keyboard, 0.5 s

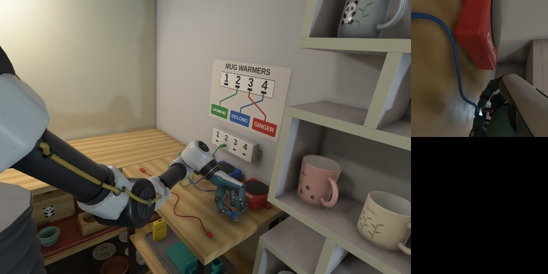R 121 456 563, 12 71 -69, 98 0 18, 3, tips 17 34 106, 20 60 108, 6 44 64, -10 41 58, -22 41 52. Base. Camera 472, 3 35 94, 100 -8 0

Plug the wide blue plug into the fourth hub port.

> r30 w27 q18 x3 thumb -1 -7 5 index -1 7 5 middle 0 1 -1 ring -1 1 -2 little 0 1 -1
